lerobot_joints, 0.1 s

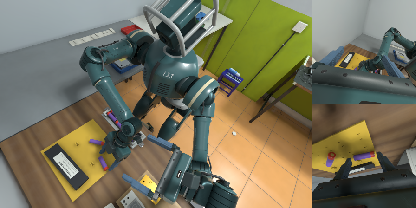R joints 106 -11 -110 82 -104 76 -75, 489 113 33, 54 -8 -84, 15 99 0, 73. L joints 49 35 13 100 -72 96 -25, 453 252 306, 28 -95 -16, -96 -29 2, 110. Torso joints 257. Base. Camera 567 331 715, -52 -34 -78, -70 70 16
{"right_j1.pos": 106.2, "right_j2.pos": -10.8, "right_j3.pos": -110.4, "right_j4.pos": 82.3, "right_j5.pos": -103.9, "right_j6.pos": 76.0, "right_j7.pos": -74.6, "right_grip.pos": 66, "left_j1.pos": 49.1, "left_j2.pos": 35.3, "left_j3.pos": 13.0, "left_j4.pos": 99.7, "left_j5.pos": -72.0, "left_j6.pos": 96.0, "left_j7.pos": -24.9, "left_grip.pos": 100, "t1.pos": 257.1, "forward.pos": 0.0, "left.pos": 0.0, "turn_left.pos": 0.0}

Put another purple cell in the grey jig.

{"right_j1.pos": 105.1, "right_j2.pos": -11.1, "right_j3.pos": -111.5, "right_j4.pos": 81.9, "right_j5.pos": -105.0, "right_j6.pos": 75.1, "right_j7.pos": -74.0, "right_grip.pos": 66, "left_j1.pos": 49.1, "left_j2.pos": 35.3, "left_j3.pos": 13.0, "left_j4.pos": 99.7, "left_j5.pos": -72.0, "left_j6.pos": 96.0, "left_j7.pos": -24.9, "left_grip.pos": 100, "t1.pos": 257.1, "forward.pos": 0.0, "left.pos": -0.1, "turn_left.pos": 0.0}
